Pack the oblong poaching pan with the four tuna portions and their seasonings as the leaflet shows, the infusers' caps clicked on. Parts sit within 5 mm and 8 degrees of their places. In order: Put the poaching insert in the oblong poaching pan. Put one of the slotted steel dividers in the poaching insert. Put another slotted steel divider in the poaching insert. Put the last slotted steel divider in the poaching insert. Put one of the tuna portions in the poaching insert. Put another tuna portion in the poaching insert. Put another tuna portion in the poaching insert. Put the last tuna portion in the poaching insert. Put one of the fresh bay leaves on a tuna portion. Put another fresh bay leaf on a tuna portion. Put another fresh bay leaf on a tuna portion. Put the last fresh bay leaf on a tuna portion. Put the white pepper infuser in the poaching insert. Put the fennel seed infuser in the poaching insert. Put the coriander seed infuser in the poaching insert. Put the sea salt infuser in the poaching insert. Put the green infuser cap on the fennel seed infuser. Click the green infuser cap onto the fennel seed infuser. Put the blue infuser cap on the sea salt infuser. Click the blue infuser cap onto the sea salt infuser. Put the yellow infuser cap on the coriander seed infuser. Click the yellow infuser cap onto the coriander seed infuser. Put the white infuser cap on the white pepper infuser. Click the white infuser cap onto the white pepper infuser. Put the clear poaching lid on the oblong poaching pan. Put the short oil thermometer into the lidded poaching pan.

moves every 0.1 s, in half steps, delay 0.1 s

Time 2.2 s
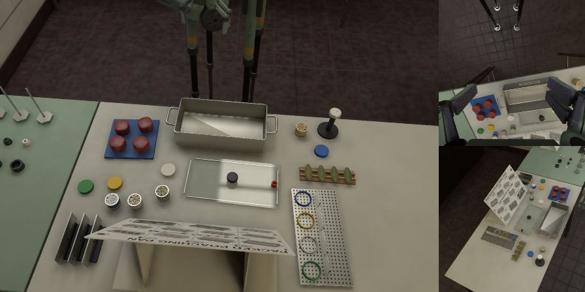C555 R486663475500600500596500471120e422646522

hold
R500494500
R500484500e500484500
R500474500e500474500
R500476500e498474500
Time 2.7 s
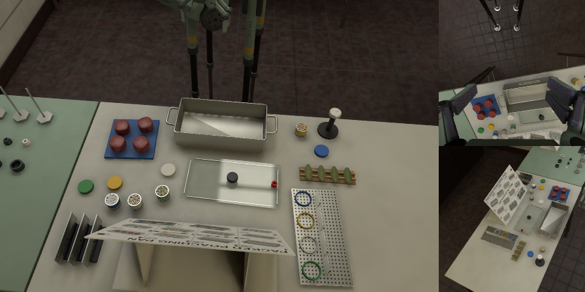C555 R486660475500600500596500471120e422645522

hold
hold
hold
hold
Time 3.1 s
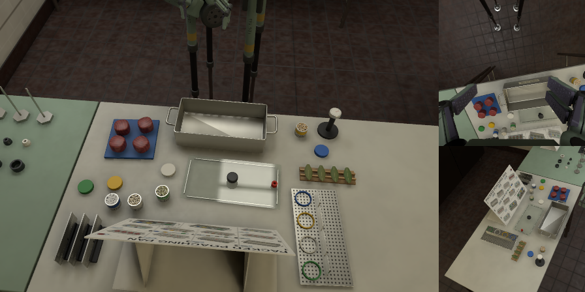C555 R486658475500600500596500471120e422641522

R502498500500502500460
R504498490500512500460
R509500480500524500460e509494486
R513506470500534500460e511500472
R517512465500538500460e511504466
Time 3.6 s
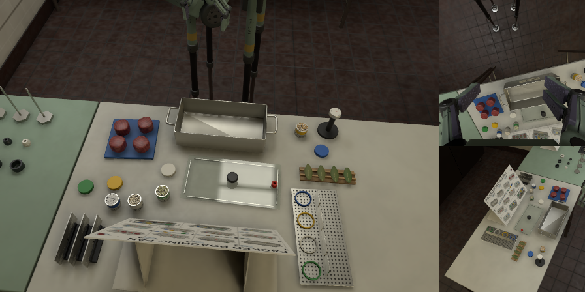C555 R487658473500600500592500461104e424640519

R518516459500540500460e515504467
R520516459500540500460e515502467
R520518459498538500460e515504469
R520520457498540500460e515504471
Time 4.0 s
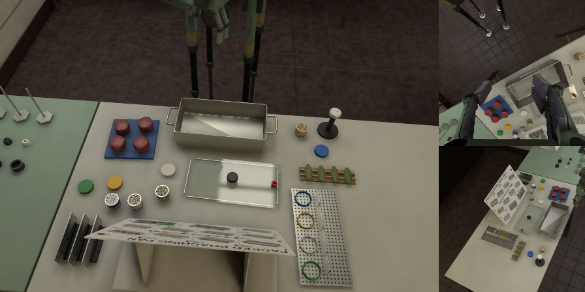C555 R490661466500600501579501439073e426641514

R518522457500540500460e515504471
R520520457500538500462e515504471
R520520457498538500500e517504471
R520522457498540500500e517504471
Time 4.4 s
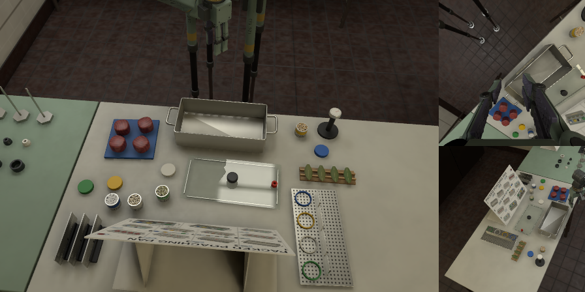C555 R495666456500600501557501418032e431642506

R520522457498540500500e519504473
R520524457498540500500e519504471
R520522457500538500500e519510467
R520522455500540498500e518520459
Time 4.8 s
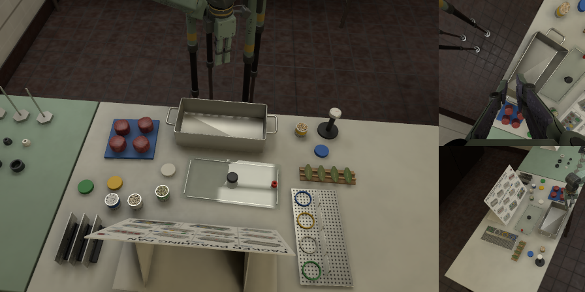C555 R499670447499600500531500405016e435643499

R522524455498540498500e520526457
R520524457498538500500e520530457
R522524457498538500500e523520463
R522524457500540500500e525506471
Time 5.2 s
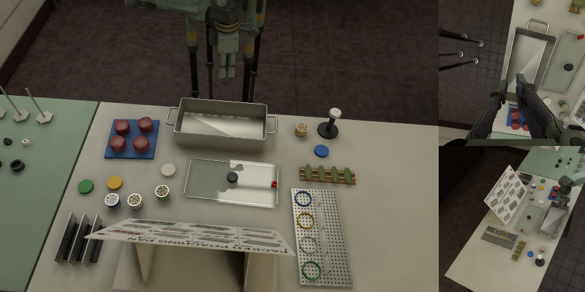C555 R503675438500600500504500400016e439648491

R522524459500540500500
R522522461498540500500
R522522461498538500500e523518471
R522522461498538500500e525526465
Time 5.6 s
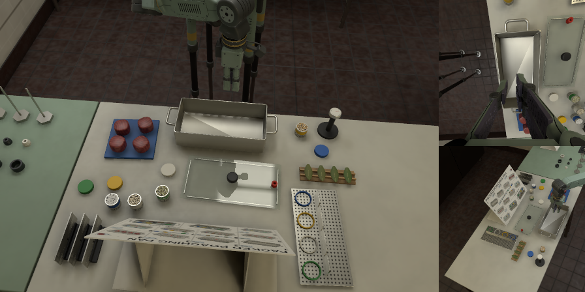C555 R507680429500600500475500403016e445649486

R523524463500538500500
R523524465500540500500
R525522465498540500500
R523524465498540500500
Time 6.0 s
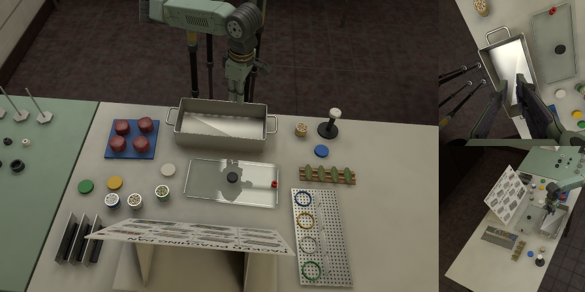C555 R512685421500600501449501414016e451651480

R523524467498540500500
R525524469500540500500
R525522469500538500500
R525522469498538500500
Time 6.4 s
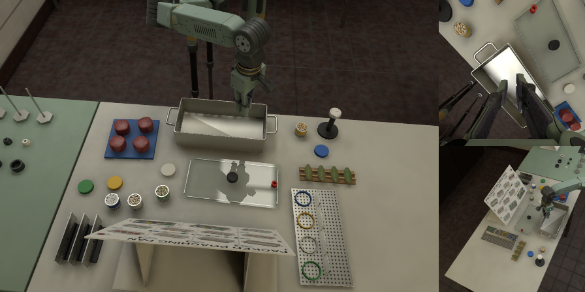C555 R517690415500600501427500432016e457652476

R525524471498538500500
R527524473498540500500
R529522473500540500500
R527522475500538500500
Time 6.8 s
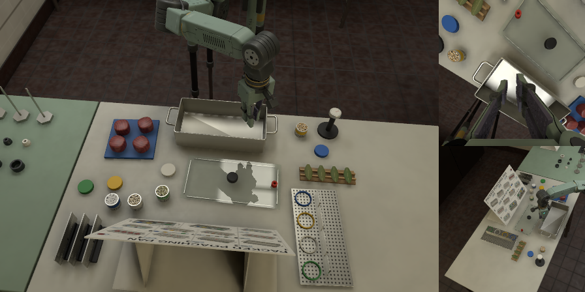C555 R522695409500600500411500455016e464654473

R527522477500538500500
R527522479498538500500
R529522479498538500500
R529522481498536500500
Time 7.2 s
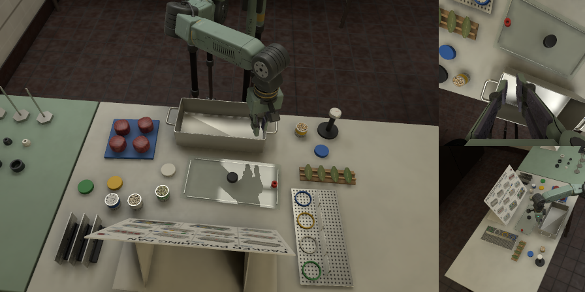C555 R528699404500600500402500480016e471656470

R523518487500530500500
R516512493500520500500
hold
hold
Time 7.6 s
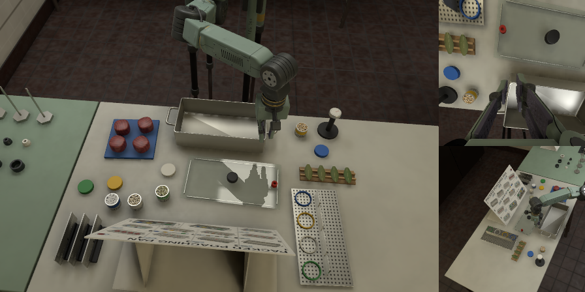C555 R532702401500600500400500499016e474657469

hold
hold
B506501502
B516502506
B530504511
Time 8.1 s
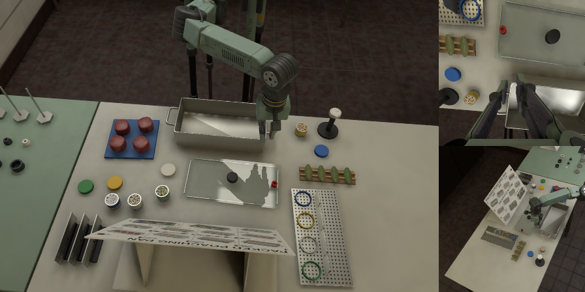C555 R533702401500600500400500499016e475657466

B541506516
R500504496 B550508519
B559509522
R500502498500502500500 B564509524
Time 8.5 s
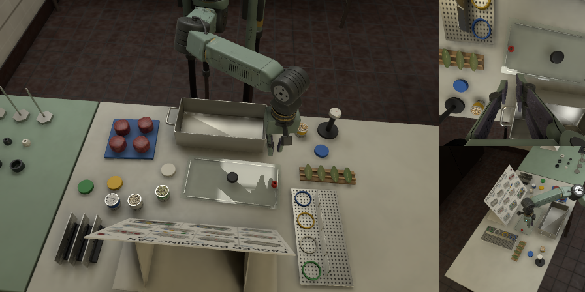C555 R540702385500600500400500494016e479657445

B569510526
B568510526
B567511525
B564510524
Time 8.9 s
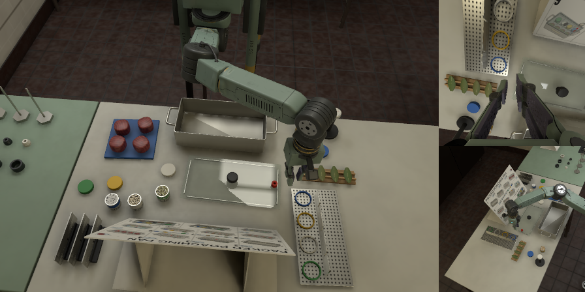C555 R552702360500600500401500488016e487657416

B558509522
B549507519
B539506515
B529504511
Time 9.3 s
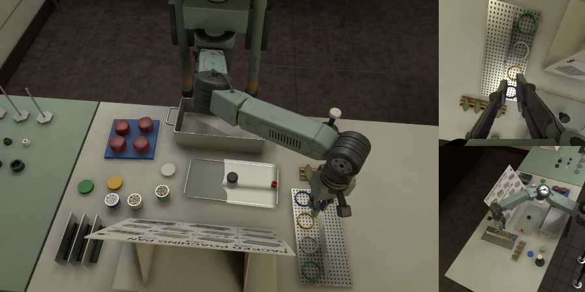C555 R562703341500600500402500482016e493657398

B518502506
hold
hold
hold
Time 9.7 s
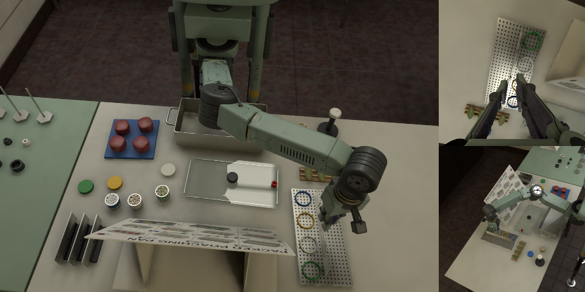C555 R566702334500600500402500480016e496657389

hold
hold
hold
hold
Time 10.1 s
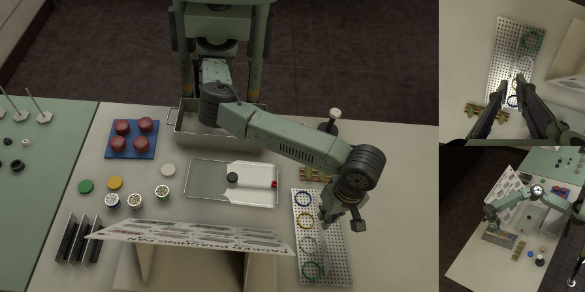C555 R566702335500600500402500480016e496657389

R500490500500504500500
R500480498500510500500
R503486497500512500500
R503506497500512500500
R503530495500514500500
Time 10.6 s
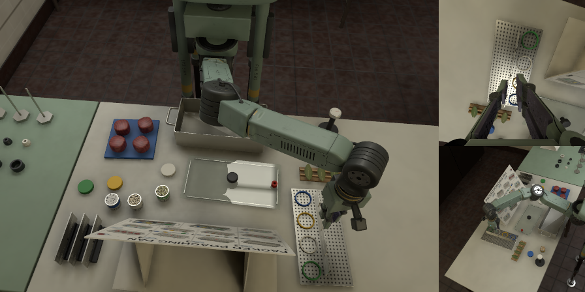C555 R567700334500600500401500486016e497656390

R501544494500518500500
R501548494500520500500
R501542496500518500500
R502530499500512500500
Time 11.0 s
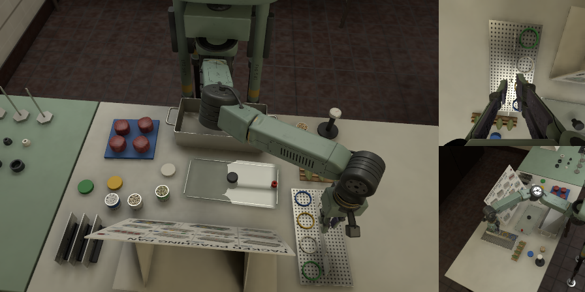C555 R567708333500600500400500499016e496659388

R500518500500506500500
hold
R500502500
hold
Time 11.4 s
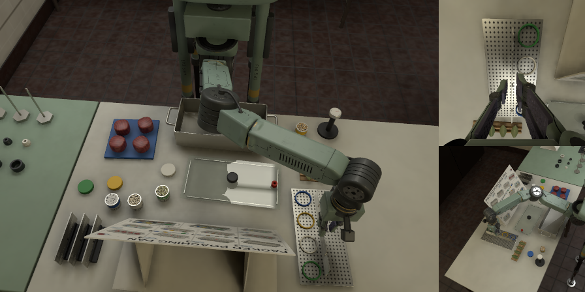C555 R567712333500600500400500503016e496660388

hold
R500500500500502500500
hold
hold
R500508510
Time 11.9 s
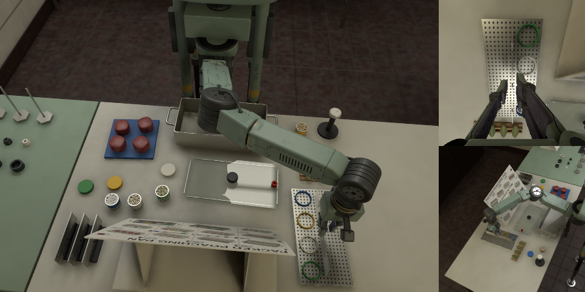C555 R567712333500600500400500504016e496660388

R498518518e481512495
R499530514e480528489
R499538504
R500536500
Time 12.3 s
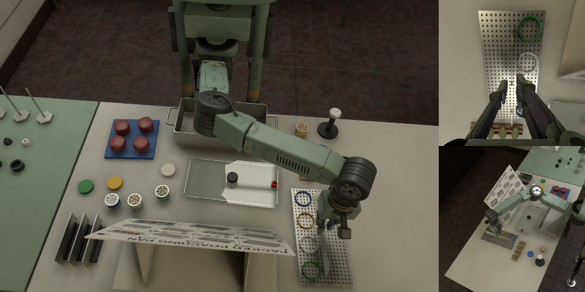C555 R567717335500600500400500504016e493664386

R500526500
hold
R500504500
hold
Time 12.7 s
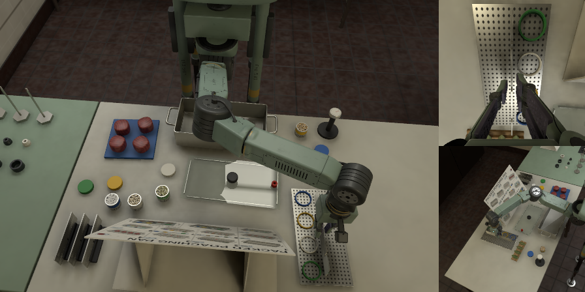C555 R567720335500600500400500504016e492665386

R500500500500500500484
hold
hold
hold
hold
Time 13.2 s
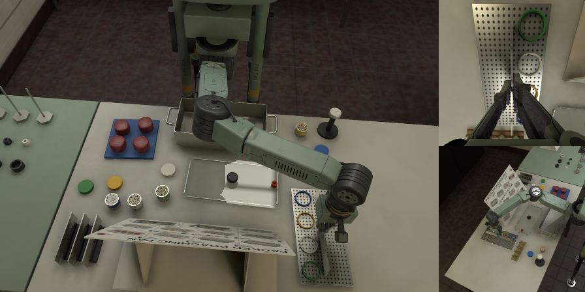C555 R567720335500600500400500504003e492665386

hold
hold
hold
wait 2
R500480500
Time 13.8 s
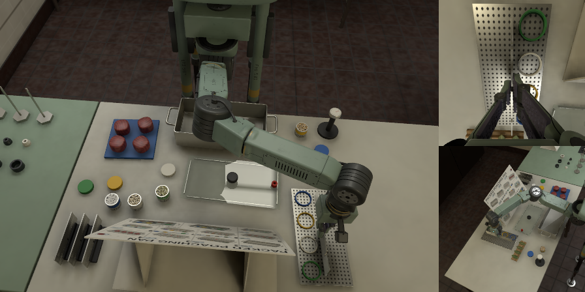C555 R567720335500600500400500504003e492665386

R500458500
R502438500500488498500
R501432504500472500500
R499436506500464500500
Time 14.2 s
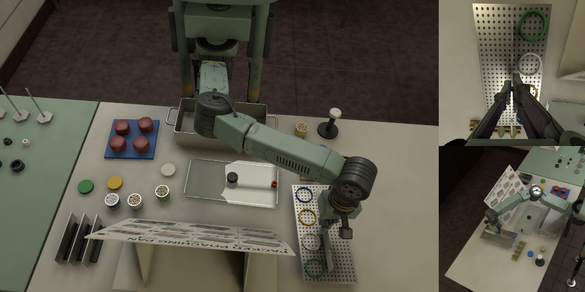C555 R567711336500600500400500495003e494662387

R498440510498462500500
R496446516498462500500
R497454520500460500500
R496458526500460500500
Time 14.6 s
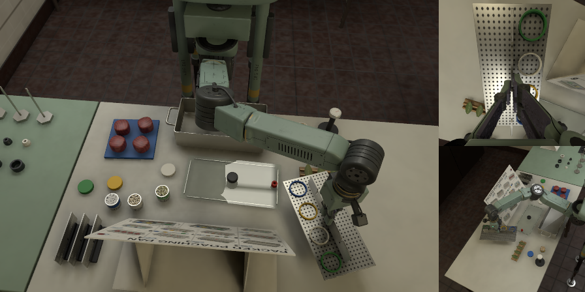C555 R567700338500600500406500467003e494658389

R497464530500460500500
R495470538500460500500
R494478544502462500500
R491486553500460500500
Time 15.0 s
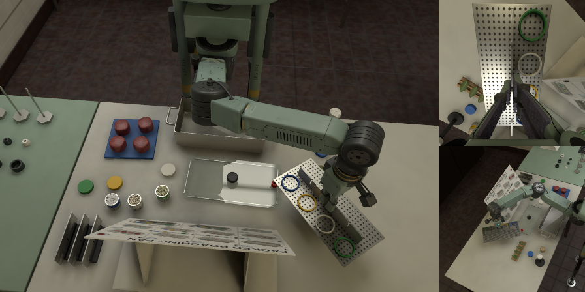C555 R566694346500600500419500442003e490655390

R492492560500460500500
R491496562500462502500
R491498562501462502500
R490498566502460500500
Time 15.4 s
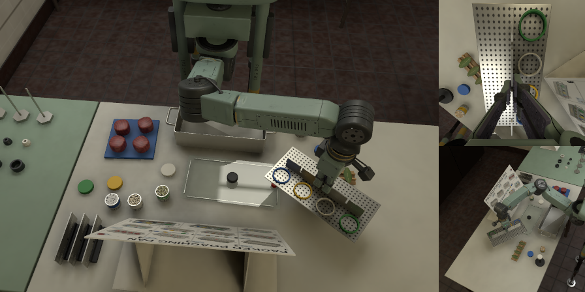C555 R564693358500600499439499421003e483654392

R491496564502460499500
R490498566502460500500
R493498564500462500500
R493498564500462500500
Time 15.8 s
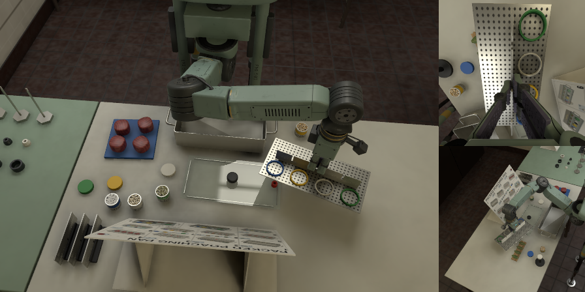C555 R562693371500600500463500407003e477654392

R490496566502460500500
R490498566502460500500
R491498564500460500500
R491498562500462500500
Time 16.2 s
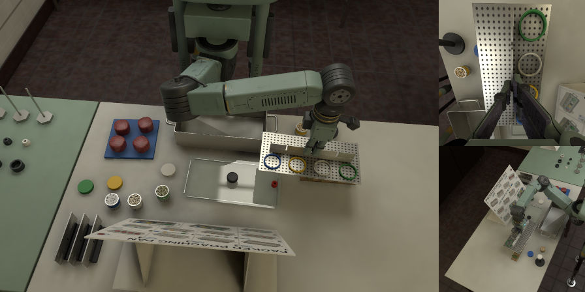C555 R560693385501600499491500400003e473656393

R490498557501466502500
R494498544501474502500
R498498526500482500500
R499496512
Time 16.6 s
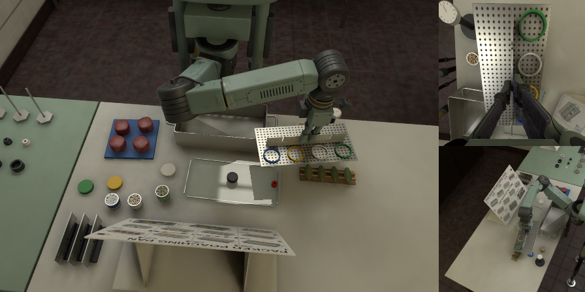C555 R559693393500600500510500400003e472656393

hold
R500498500
hold
hold
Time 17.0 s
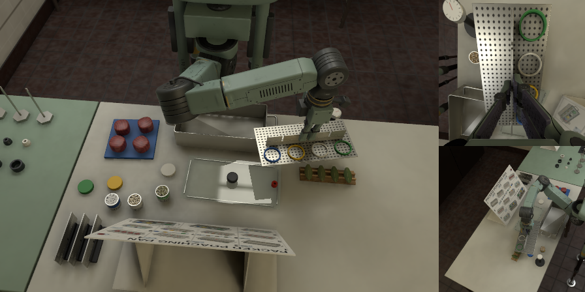C555 R559693394500600500512500401003e472657392

hold
B499498497
B496492487
B491482473
B487473459
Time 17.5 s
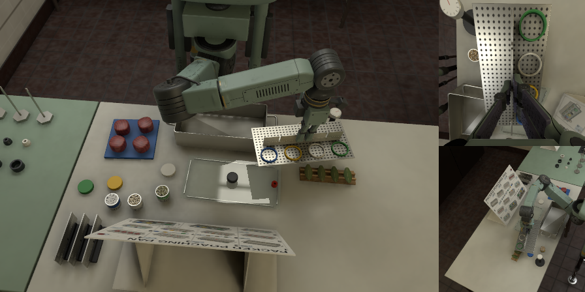C555 R552694394500600500508500400003e464657395

B484467449
B482465443
B481464442
B482465445
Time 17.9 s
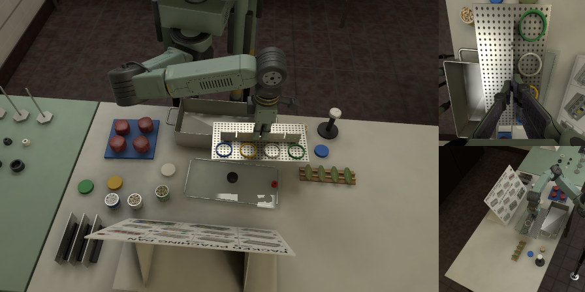C555 R517694397500600500493500400003e431657411

B485468451
B488475461
R502498500 B493485475
hold
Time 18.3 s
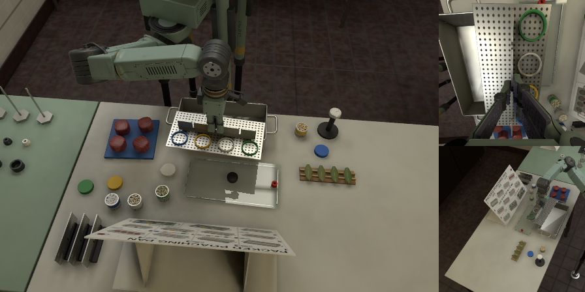C555 R491693402501600499481500402003e408657427

hold
hold
hold
hold
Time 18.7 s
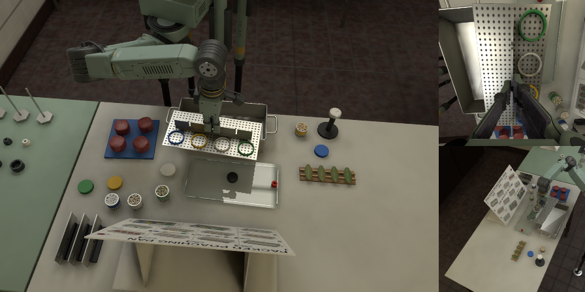C555 R492693402500600500481500402003e408657426

hold
hold
R500488500500498500500
R500480502500494500500
R500486504500494500500
